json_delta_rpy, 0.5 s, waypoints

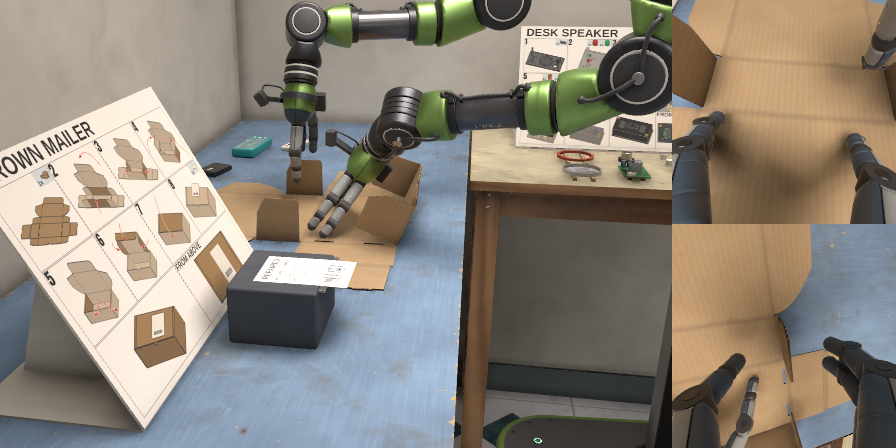R 641 -101 881, 3 -26 -97, -5 -97 25, 85, tips 0 -52 149, 12 50 148, -12 49 148. L 579 21 817, 58 0 -81, -5 -100 -3, 126, tips 0 77 144, 12 -70 148, -12 -81 143. Base. Camera 431 1221 1252, 10 -93 -35, -99 -11 -1

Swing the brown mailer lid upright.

{"right": {"position": {"x": 5.6, "y": 15.3, "z": -22.8}, "rotation": {"roll": 7.1, "pitch": 2.4, "yaw": 0.4}, "grip": 0.68, "thumb": {"thumb_x": 0.0, "thumb_y": -0.1, "thumb_z": -2.8}, "index": {"index_x": 0.0, "index_y": -0.3, "index_z": -1.2}, "middle": {"middle_x": 0.0, "middle_y": -0.6, "middle_z": -1.2}}, "left": {"position": {"x": -2.3, "y": 2.0, "z": -14.5}, "rotation": {"roll": 1.4, "pitch": 0.8, "yaw": -0.2}, "grip": 0.97, "thumb": {"thumb_x": 0.0, "thumb_y": -1.4, "thumb_z": 0.6}, "index": {"index_x": 0.0, "index_y": -4.4, "index_z": -1.9}, "middle": {"middle_x": 0.0, "middle_y": 5.9, "middle_z": 2.4}}, "base": {"forward": 0.1, "left": -0.1, "turn_left": 0.0}}
